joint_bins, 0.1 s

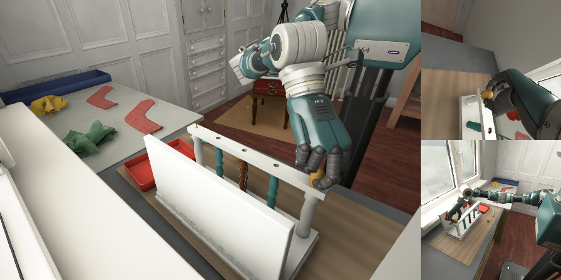R joints 67 18 -55 82 64 -75 -2, 619 59 210, 0 -1 -100, 59 81 -1, 18, tips 16 32 123, 24 67 126, 6 63 124, -9 40 58, -21 40 53. Torso joints 713. Base. Camera 952 134 484, -59 -59 -55, -68 73 -5

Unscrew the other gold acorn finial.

133 119 130 103 151 115 77 10 128 128 128 128 128 128 128 128 128 128 128 128 128 128 128 128 128 128 128
